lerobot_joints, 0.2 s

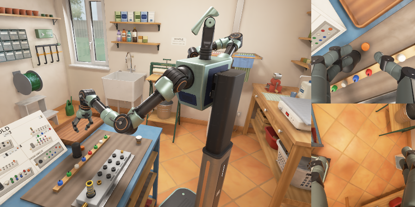R joints 1 119 137 -95 60 -58, 433 -368 364, 41 -15 -90, 32 -90 29, 126, tips 0 -75 146, 12 74 147, -12 74 147. L joints 23 39 85 28 -96 75, 550 516 153, 21 17 -96, -15 -97 -21, 37, tips 0 28 146, 12 -27 147, -12 -26 147. Torso joints 828. Base. Camera -431 908 745, 62 -68 -39, -73 -69 3
{"right_j1.pos": 1.2, "right_j2.pos": 119.0, "right_j3.pos": 137.2, "right_j4.pos": -95.0, "right_j5.pos": 60.5, "right_j6.pos": -58.3, "right_grip.pos": 100, "right_thumb_x.pos": 0.0, "right_thumb_y.pos": -74.9, "right_thumb_z.pos": 145.6, "right_index_x.pos": 11.5, "right_index_y.pos": 73.6, "right_index_z.pos": 146.7, "right_middle_x.pos": -11.5, "right_middle_y.pos": 73.6, "right_middle_z.pos": 146.7, "left_j1.pos": 23.0, "left_j2.pos": 38.9, "left_j3.pos": 85.0, "left_j4.pos": 28.3, "left_j5.pos": -96.1, "left_j6.pos": 74.9, "left_grip.pos": 30, "left_thumb_x.pos": 0.0, "left_thumb_y.pos": 27.9, "left_thumb_z.pos": 145.6, "left_index_x.pos": 11.5, "left_index_y.pos": -26.8, "left_index_z.pos": 146.8, "left_middle_x.pos": -11.5, "left_middle_y.pos": -26.2, "left_middle_z.pos": 146.6, "t1.pos": 828.0, "forward.pos": 0.0, "left.pos": 0.0, "turn_left.pos": 0.0}

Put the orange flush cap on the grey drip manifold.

{"right_j1.pos": 1.3, "right_j2.pos": 118.9, "right_j3.pos": 137.3, "right_j4.pos": -95.0, "right_j5.pos": 60.6, "right_j6.pos": -58.4, "right_grip.pos": 100, "right_thumb_x.pos": 0.0, "right_thumb_y.pos": -74.9, "right_thumb_z.pos": 145.6, "right_index_x.pos": 11.5, "right_index_y.pos": 73.6, "right_index_z.pos": 146.8, "right_middle_x.pos": -11.5, "right_middle_y.pos": 73.6, "right_middle_z.pos": 146.8, "left_j1.pos": 29.8, "left_j2.pos": 36.3, "left_j3.pos": 69.0, "left_j4.pos": 28.0, "left_j5.pos": -96.8, "left_j6.pos": 57.4, "left_grip.pos": 30, "left_thumb_x.pos": 0.0, "left_thumb_y.pos": 28.0, "left_thumb_z.pos": 145.6, "left_index_x.pos": 11.5, "left_index_y.pos": -27.3, "left_index_z.pos": 146.8, "left_middle_x.pos": -11.5, "left_middle_y.pos": -26.6, "left_middle_z.pos": 146.6, "t1.pos": 827.9, "forward.pos": 0.0, "left.pos": 0.0, "turn_left.pos": 0.0}
